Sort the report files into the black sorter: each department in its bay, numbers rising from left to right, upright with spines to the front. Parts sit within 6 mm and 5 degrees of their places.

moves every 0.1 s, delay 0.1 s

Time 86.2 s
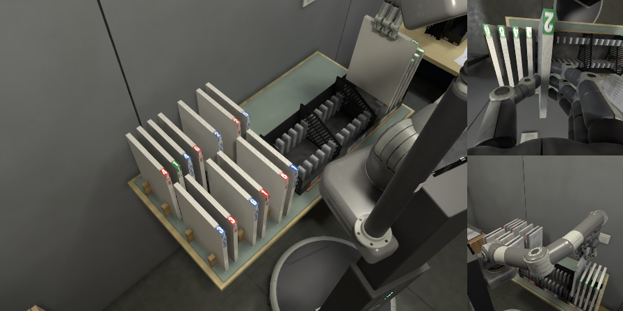C555 R632707525494600494426491433010t500482675i530515678m500515678r470515677e677657441

hold
R500500500
hold
hold
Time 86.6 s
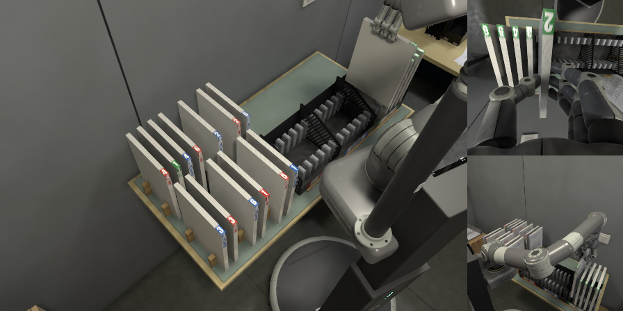C555 R632709525494600495426492433010t500482675i530515678m500515678r470515677e678658441

R498502500
R496506501
R495509503
R494509504500499500500
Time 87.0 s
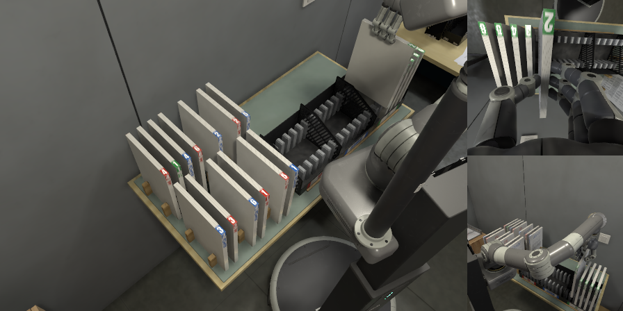C555 R631711525494600495426492433010t500482675i530515678m500515678r470515677e678659441

R495509503
R497508501
R499504499
R500500499
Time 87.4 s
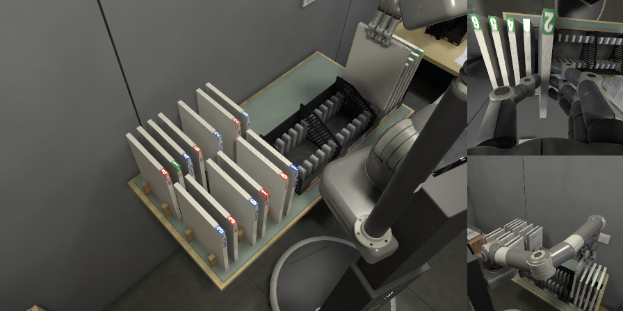C555 R630715526494600494427492432010t500482675i530515678m500515678r470515677e677662443

hold
hold
R500507501e502508501
R501517501e504515502
R501526501499500501500
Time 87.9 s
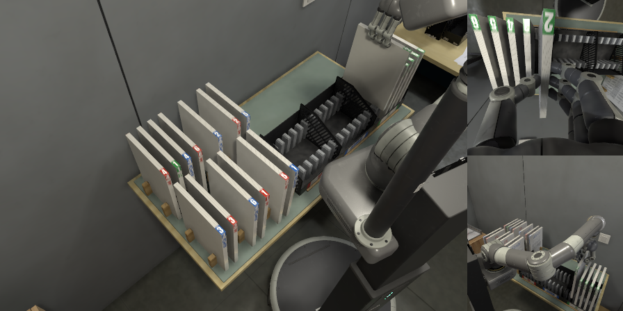C555 R630716526494600495427492432010t500482675i530515678m500515678r470515677e678663443

R501531501
R499532499501500500500e506521501
R496529497502500498500e506520500
R497522496
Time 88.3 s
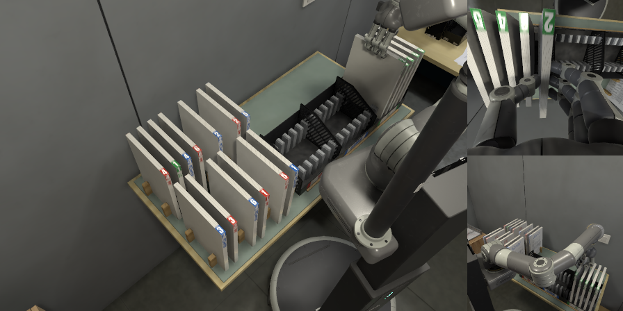C555 R630730527493600494427491432010t500482675i530515678m500515678r470515677e680672444

R498514498500500499500
R500508499
hold
R500502499
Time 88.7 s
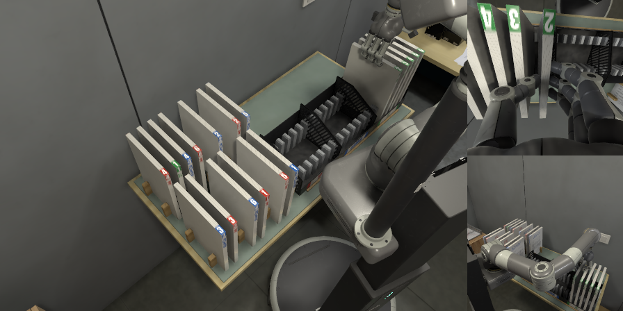C555 R629737526495600495427493432010t500482675i530515678m500515678r470515677e681675444

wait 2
Rt500511496i500494498m500494498r500495498
Rt500500499i500499500m500499500r500499500
Rt500498500i500502500m500502500r500502500
Rt500497500i500503500m500503500r500503500
R500503500t500497500i500504500m500504500r500504500
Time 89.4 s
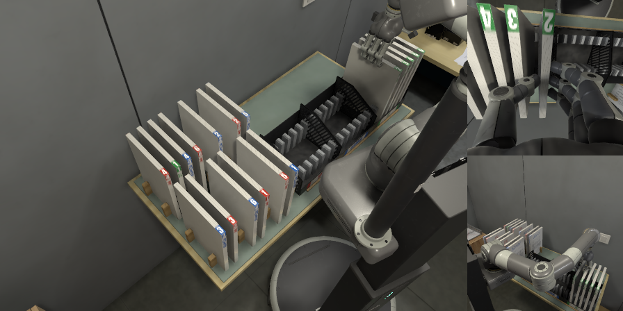C555 R629737526496600495427494432013t500479675i530517678m500516678r470516678e681675444

hold
hold
Rt500498500
R501499500
R501493500t500497501
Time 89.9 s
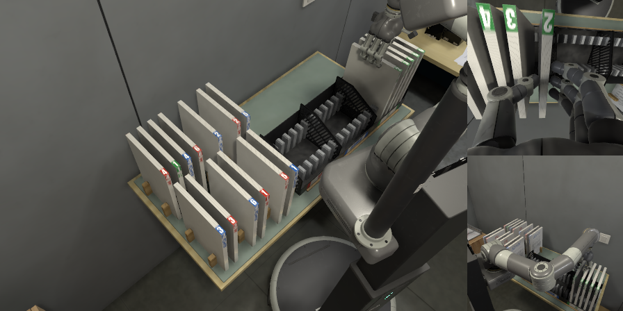C555 R629737526496600495427494432018t500478675i530520678m500520678r470520678e681675444

R497485498
R490479495t500500501i500501500m500501500r500501500e497489500
R479479489t500501500e496492502
R467484483t500501500e495496505
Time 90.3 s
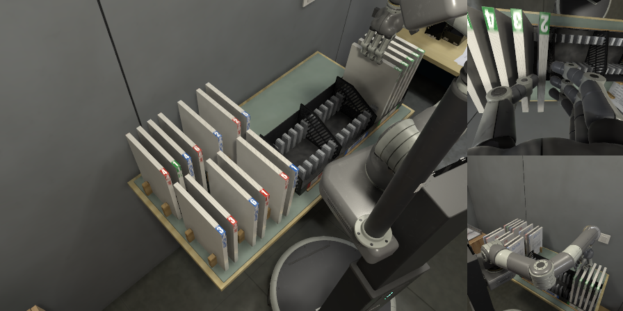C555 R627731525495600495427493432021t500476676i530520678m500520678r470520678e681672444

R456489478i500501500m500501500r500501500e494497507
R447493473e491501512
R443496471e488504516
R443498471e486508519
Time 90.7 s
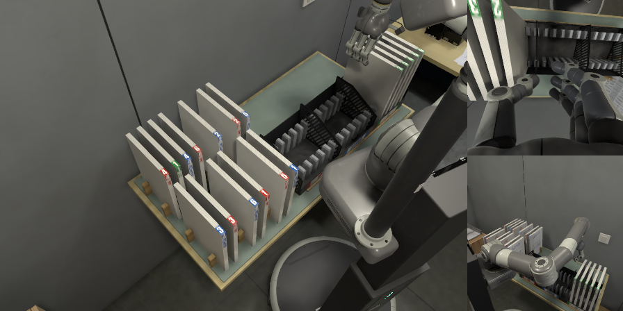C555 R609726515496600495427494432021t500477676i530521678m500521678r470521678e678671447

R443500471e482508522
R443500470e479509524
R443500470e476508525
R443500471e471507527
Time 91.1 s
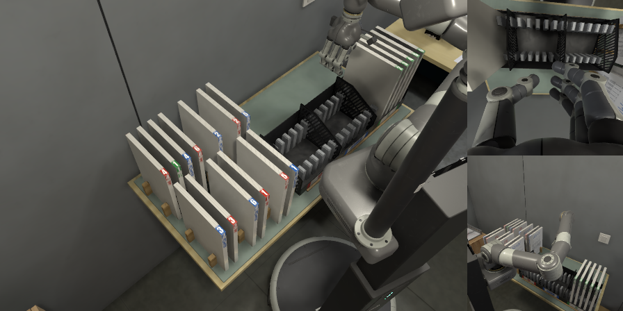C555 R584725502496600495427494432021t500477676i530521678m500521678r470521678e670674456

R443500471e466507528
R442500471e462507528
R443500471e458507527
R443500471e453506526
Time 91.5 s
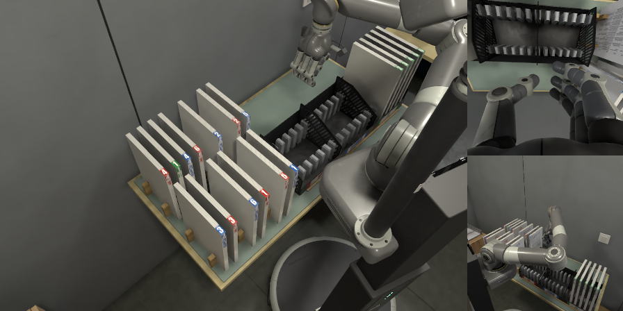C555 R559725489496600495427494432021t500477676i530521678m500521678r470521678e655676468

R443500471e450507524
R443500471500501501500e447506521
R443501470e445503517
R443500470e443501513
